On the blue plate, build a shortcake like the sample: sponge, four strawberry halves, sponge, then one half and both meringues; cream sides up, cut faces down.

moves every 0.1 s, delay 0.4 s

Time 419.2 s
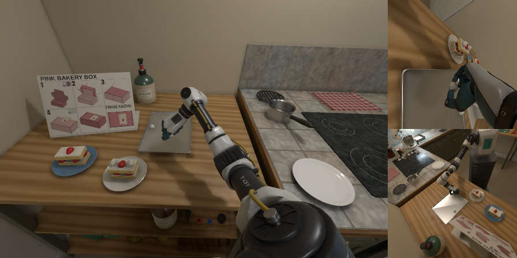C539 R472630396469591526432498426014t517526607i518564608m506544570r490541563l478540556e530600331 E455537

R452481480500493500500
R455480480499494501500
R459479481499495501500
R466481484499496501500
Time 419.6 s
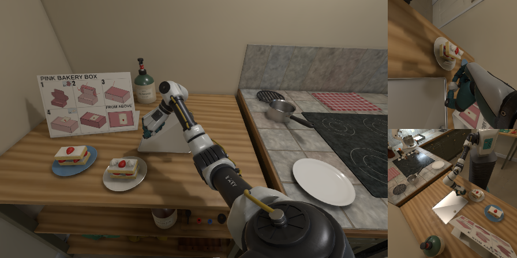C539 R452622389468591524439500421014t517526607i518564608m506544570r490541563l478540556e515599330 E455537

R474484487499496501500
R485490492
hold
R500498498
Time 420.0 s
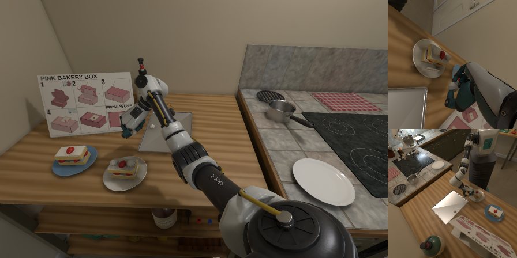C539 R435615382465591521446498416014t517526607i518564608m506544570r490541563l478540556e499594328 E455537

hold
hold
hold
hold
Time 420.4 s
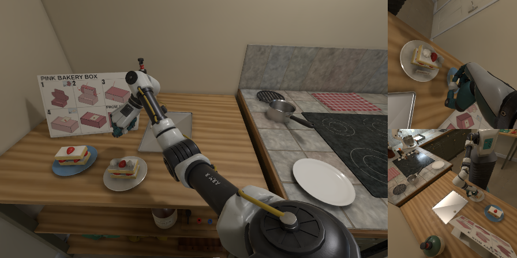C539 R429612380464591519448497414014t517526607i518564608m506544570r490541563l478540556e493590328 E455537

R500499498
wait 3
B502500503
B510502514
R499499499 B520505529
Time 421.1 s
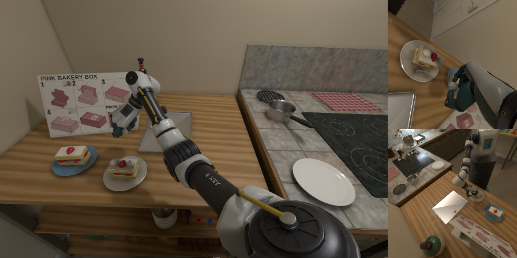C539 R429612380463591519448497414014t517526607i518564608m506544570r490541563l478540556e493591327 E455537

B529507542
B535509551
B538510553
B535509550
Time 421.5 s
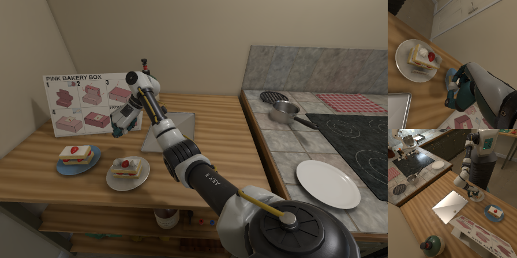C539 R428612380463591519448497414014t517526607i518564608m506544570r490541563l478540556e493591328 E455537

B529507542
B520505530
B509502514
hold
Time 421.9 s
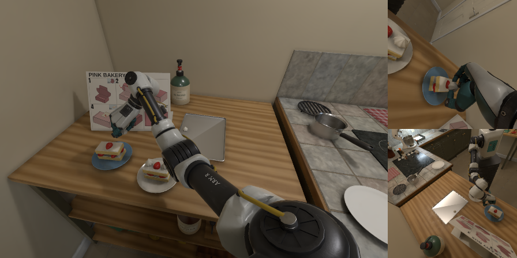C539 R429613379464591519448497414014t517526607i518564608m506544570r490541563l478540556e497591326 E455537

hold
hold
hold
hold
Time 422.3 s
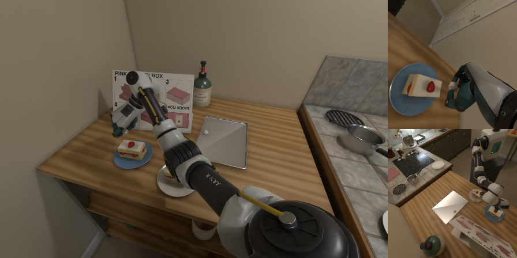C539 R430612379464591519448497414014t517526607i518564608m506544570r490541563l478540556e495591327 E455537

hold
hold
hold
hold
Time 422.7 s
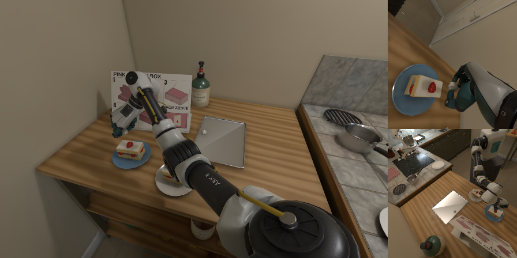C539 R429612380463591519448497414014t517526607i518564608m506544570r490541563l478540556e493591328 E455537

hold
hold
hold
hold
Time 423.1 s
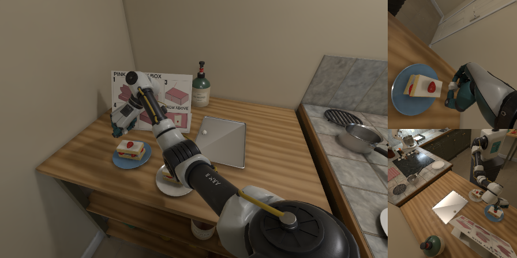C539 R429612380463591519448497414014t517526607i518564608m506544570r490541563l478540556e493591327 E455537

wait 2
R493510500
R485522501
R484528500
R488526500
R494523500
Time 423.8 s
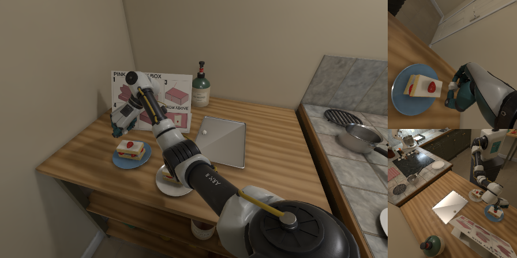C539 R429613380463591519448497414014t517526607i518564608m506544570r490541563l478540556e493591327 E455537

R498518499
R501513499
R501509498
R500504498
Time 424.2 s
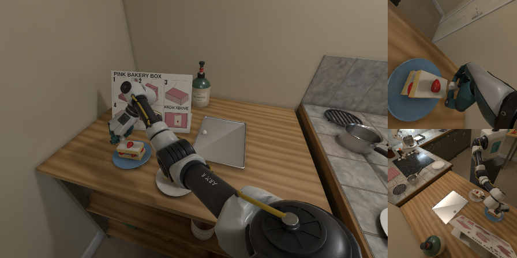C539 R423624380464591518448497414014t517526607i518564608m506544570r490541563l478540556e489589326 E455537

hold
hold
hold
Ri500499499
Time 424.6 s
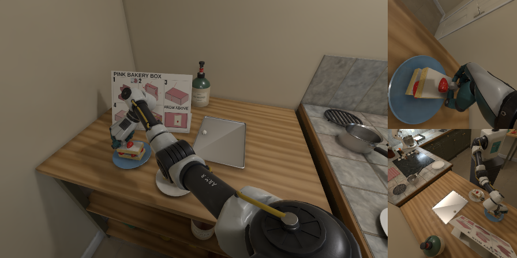C539 R423630381463591519448497414014t517526607i518564608m506544570r490541563l478540556e489590326 E455537

Ri500499500
Rt500498500i500502500
Rt499495500i499504500
Rt499492501i499509499m500500501r500500501l500500501
Rt500496500m500500502r500500502l500500502
Rt500500499i499504500m500500503
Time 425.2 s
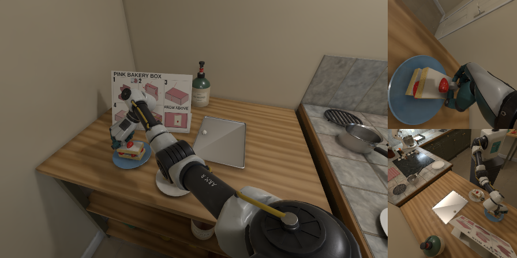C539 R423630381463591519448497414014t517526606i517565608m506544570r490541563l478540556e489590325 E455537

Rt500502499r500500502
Rm500500502l501500501
Rr500499501
Rl500499501
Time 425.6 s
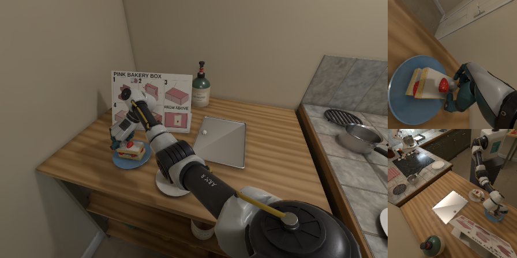C539 R423630381463591519448497414025t516519607i517573607m506544572r490541564l478540558e489590325 E455537

Rl500499501
hold
R500497498
R501492498
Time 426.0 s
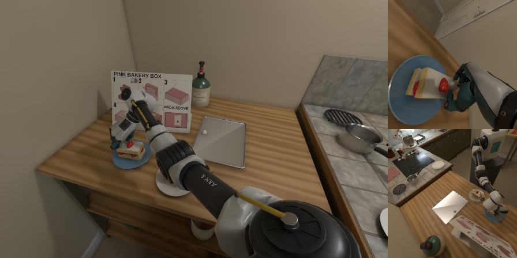C539 R423630381463591519448497414023t516521606i516573608m506544574r490540566l479540559e489590325 E455537

R501486498
R502479499500502500500
R503475499499504501500
R506474500497509502500
R509477500495513502500
R512480501494516503500
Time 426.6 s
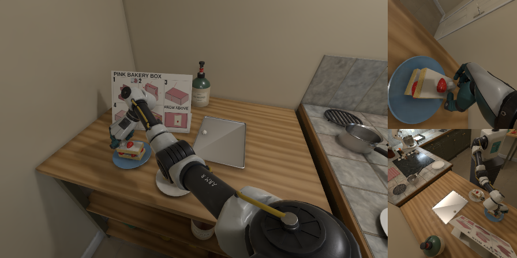C539 R423628381463591519448497414023t516521606i516573608m506544574r490540566l478539560e489590326 E455537

R514484501493517504500
R514487501493518504500
R514488502493519504500
R514489502493519504500
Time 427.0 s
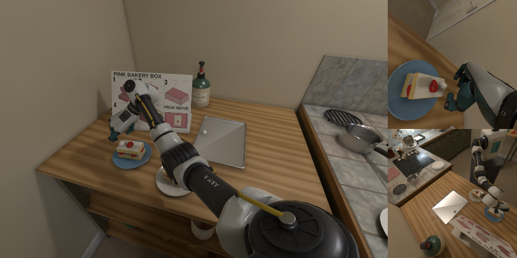C539 R425618381464591520439493421023t516521606i516573608m506544574r490540566l478539560e493593326 E455537

R515491502493518505500
R515492502494518505500
R516493503494519504500
R516493503493519504500
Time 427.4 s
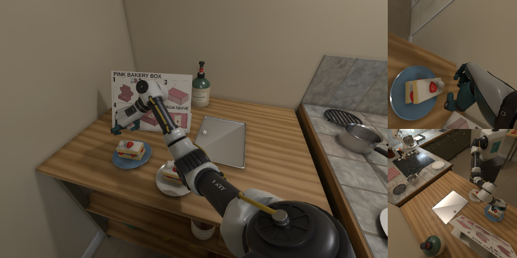C539 R431613383464591520422483440023t516521606i516573608m506544574r490540566l478539560e502600326 E455537

R516494503493518504500
R516494503494518504500
R517495503494518504500
R517495503493518505500
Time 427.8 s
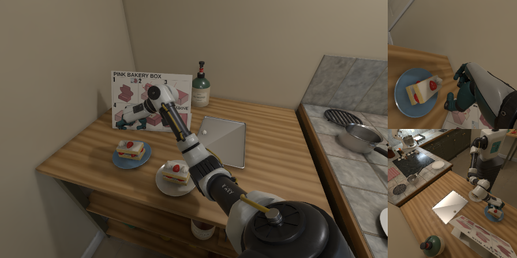C539 R437610384464591521411473464023t516521606i516573608m506544574r490540566l478539560e513606325 E455537

R517495504493519505500
R517496504494519504500
R518497503494519504500
R518497503494518504500
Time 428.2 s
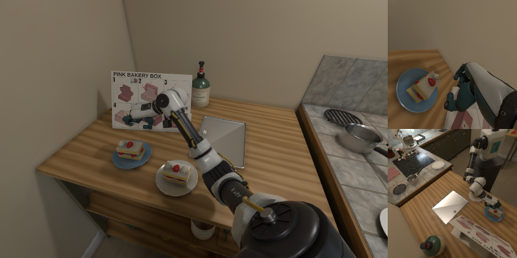C539 R443609386464591522407466490023t516521606i516573608m506544574r490540566l478539560e524610323 E455537

R519497504493518505500
R519498505493518505500
R519499505494519504500
R519499504494519504500
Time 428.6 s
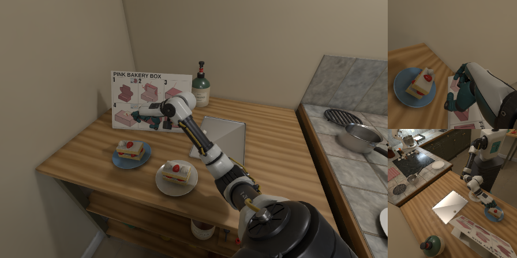C539 R451608388465591522410460518023t516521606i516573608m506544574r490540566l478539560e534612321 E455537

R519499504494518504500
R520499505494518505500
R521500506493519505500
R521501505493519505500
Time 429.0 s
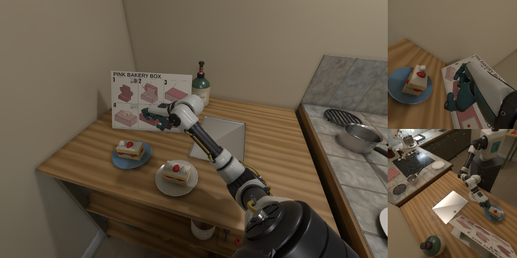C539 R458607391464591523421458544023t516521606i516573608m506544574r490540566l478539560e542613319 E455537

R522501505494518504500
R522502506494518504500
R523502506494518504500
R523504506493519505500
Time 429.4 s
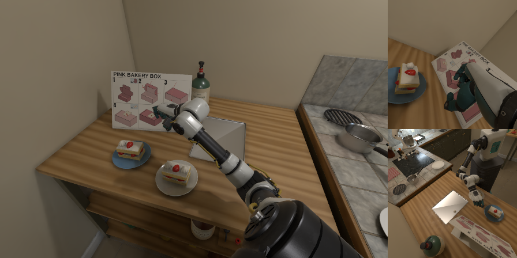C539 R467608393464590524438458566023t516521606i516573608m506544574r490540566l478539560e550613317 E455537

R523504507493519505500
R524505508493519505500
R526506508494518504500
R526506508494518504500
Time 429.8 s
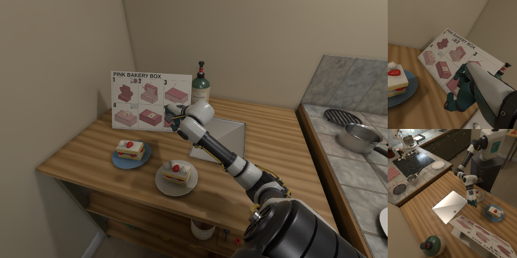C539 R476609396465590525460462583023t516521606i516573608m506544574r490540566l478539560e556611315 E455537

R527507508494518504500
R528508509494519505500
R529510509493519505500
R530511510493519505500
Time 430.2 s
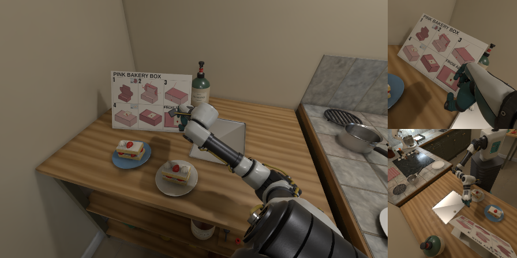C539 R486612400465590525486468594023t516521606i516573608m506544574r490540566l478539560e563608315 E455537

R531512511494518505500
R532515511494518504500
R534516512494519504500
R534517512493518505500
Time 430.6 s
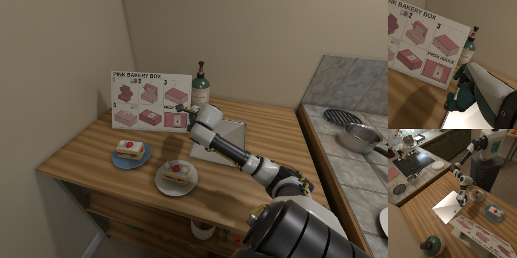C539 R497616403465590526512477597023t516521606i516573608m506544574r490540566l478539560e569603315 E455537

R534517512494516504500
R530516510495514503500
R523513508497511503500
R513507504498506502500
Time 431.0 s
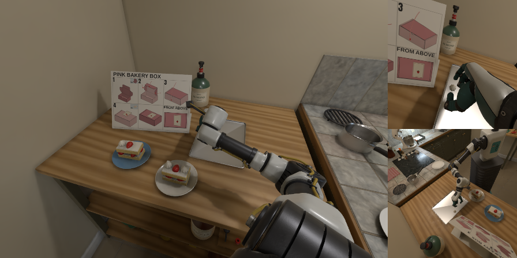C539 R510622408466590527538487592023t516521606i516573608m506544574r490540566l478539560e574598316 E455537

R506502501499503500500
hold
hold
hold
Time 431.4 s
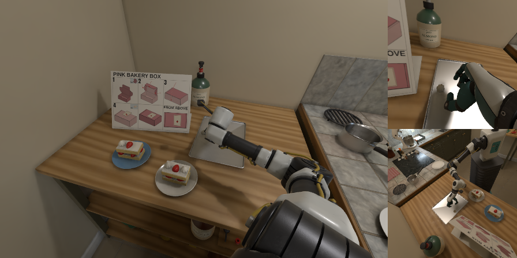C539 R522629413466590527556496583023t516521606i516573608m506544574r490540566l478539560e576594316 E455537

hold
hold
R498498500
hold
